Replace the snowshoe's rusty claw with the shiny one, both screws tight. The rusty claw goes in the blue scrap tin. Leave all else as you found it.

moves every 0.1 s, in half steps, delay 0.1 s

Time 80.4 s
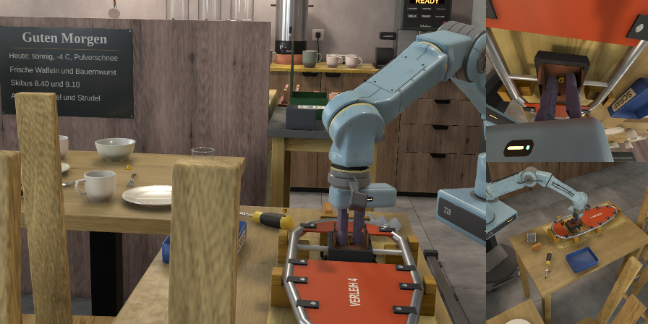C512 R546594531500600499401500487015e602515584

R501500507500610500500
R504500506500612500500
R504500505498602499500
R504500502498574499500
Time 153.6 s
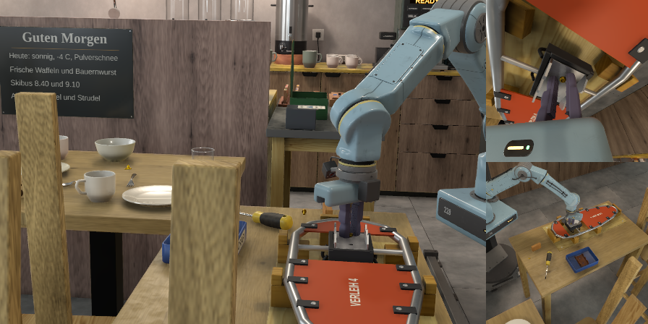C512 R551594543500600500575500566014e602504593

R496500503500388500500
R495500502500392500500e477504519
R493500501502396501500
R496502498502422501500
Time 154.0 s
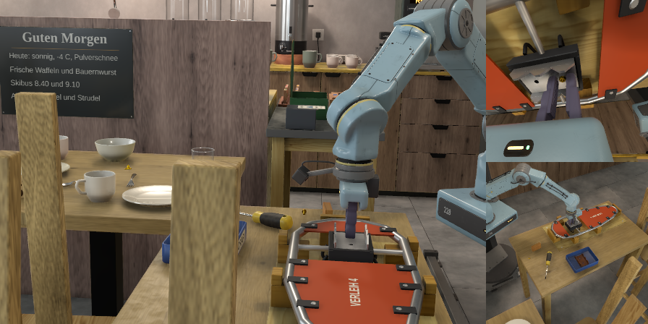C512 R550593543499600500491500600014e595504600

R499500497501454498500
R499500497501478498500
hold
hold
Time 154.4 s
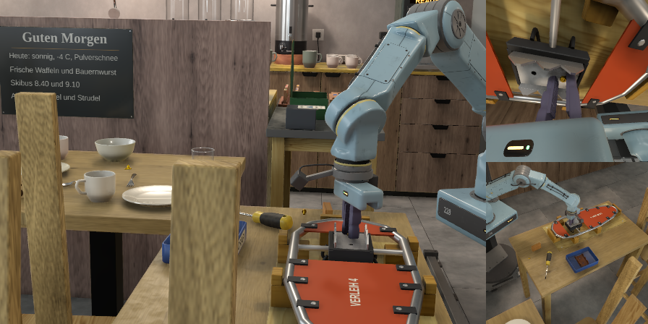C512 R549593543500600500469500595014e594505601

hold
R501500498500500500486
R501500498500502500500
R501500498500514500500
R503500499498532499500
R503500499498566499500
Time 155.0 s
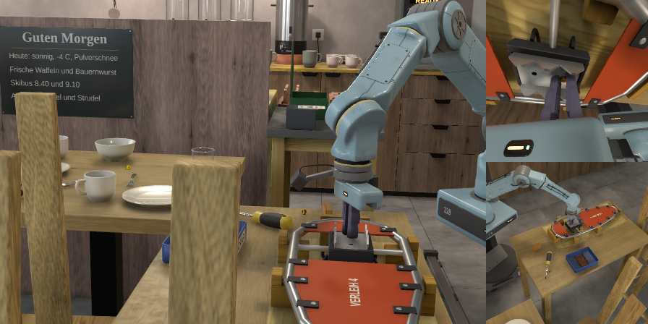C512 R550594543500600500477500597009e594505600

R505500498500596500500
R505500498500608500500
R504500497499610502500
R505500496499612502500e532498472
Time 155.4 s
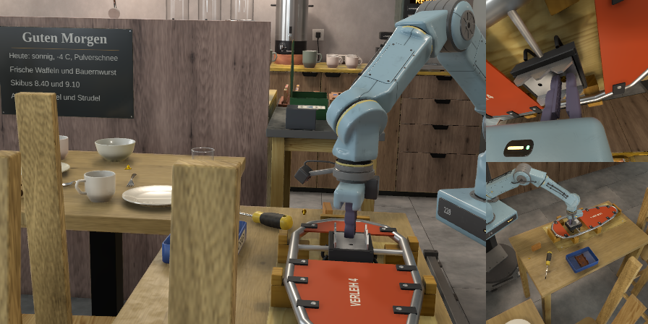C512 R550594543501600500546500589009e599504596

R503500495500612500500
R503498495498612499500
R501498494497612501500
R499498493499610502500e530508468
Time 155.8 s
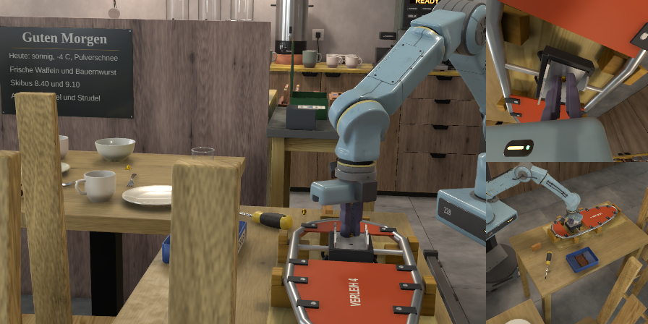C512 R551594542500600500597500525009e605505591

R498498495500612500500
R498498495500612500500
R498498495498612499500
R496498495498612499500e526518471
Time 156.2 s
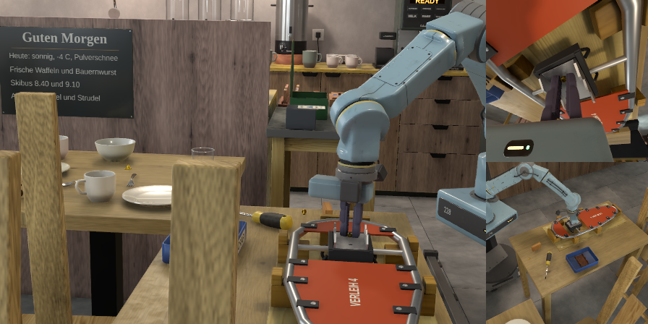C512 R551594541500600500583500444009e610507584

R496498495500612500500
R496498498500610500500
R496498498500610500500
R496498500500612500500
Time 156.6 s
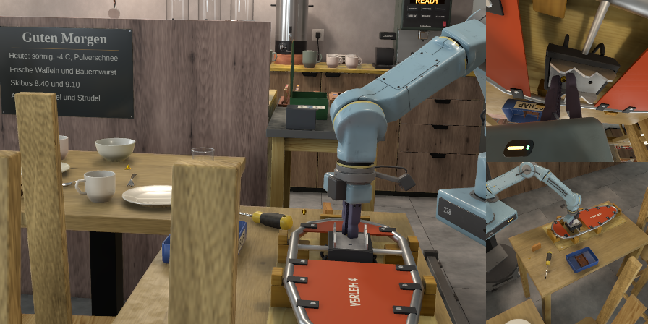C512 R550594541500600500512500401009e615512578

R495498502498610499500e522526475
R496498503498610499500
R496498503500610500500
R498498504500612500500
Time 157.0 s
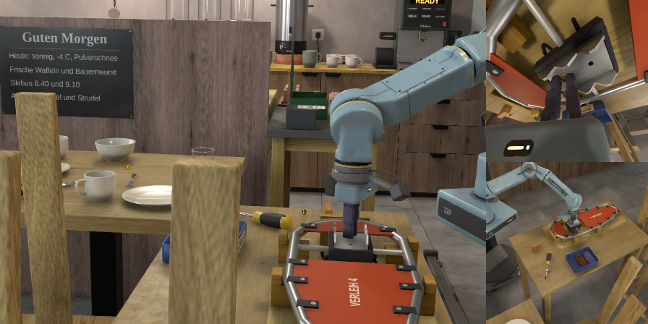C512 R549594541500600500443500418009e619516574

R497498505500610500500
R499498506500610500500e519534476
R500498504497612501500
R503498504497614501500
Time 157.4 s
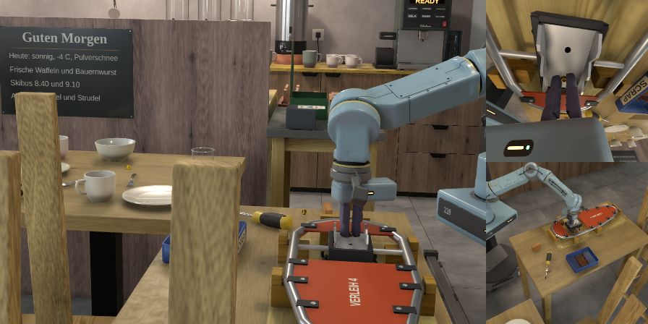C512 R549594542500600500401500488009e622523569

R503498504498612499500
R504498505500610500500
R504498505500604500500e516542481
R504498502498564499500
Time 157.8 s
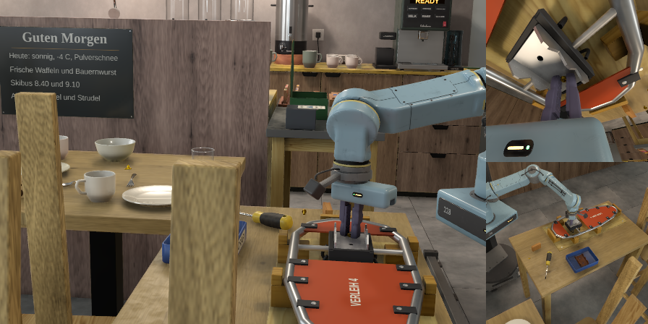C512 R549594543500600500426500567009e626530565

hold
R503498499500502500500
hold
R502498501500498500510
